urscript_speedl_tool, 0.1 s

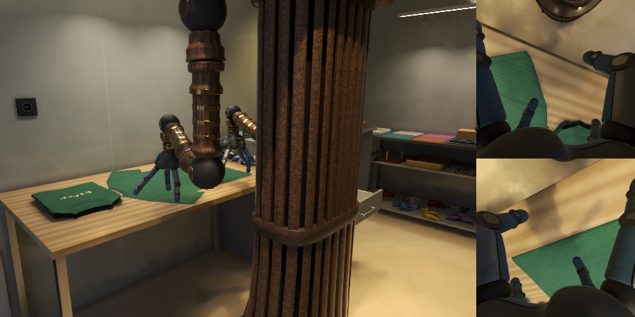R -25 432 1680, 0 100 0, -92 0 38, 135, tips 0 -82 179, 146 0 157, 0 73 179, -146 0 157. L -274 446 1334, 0 100 -1, 40 -1 -92, 135, tips 0 82 179, 146 0 157, 0 -73 179, -146 0 157. Base. Camera 1319, 0 22 98, 100 0 0

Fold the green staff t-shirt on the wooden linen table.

speedl(in_tool([-0.173, 0.000, 0.018, -0.02, -0.02, 0.35]), a=5) # right
rq_move(101) # right
set_thumb([0.000, 0.025, 0.000]) # right
set_index([0.000, 0.000, 0.000]) # right
set_middle([0.000, -0.037, 0.000]) # right
set_ring([0.000, 0.000, 0.000]) # right
speedl(in_tool([0.077, -0.033, 0.025, -0.02, -0.02, -0.37]), a=5) # left
rq_move(101) # left
set_thumb([0.000, -0.025, 0.000]) # left
set_index([0.000, 0.000, 0.000]) # left
set_middle([0.000, 0.035, 0.000]) # left
set_ring([0.000, 0.000, 0.000]) # left
set_base([0.000, 0.000, 0.00])
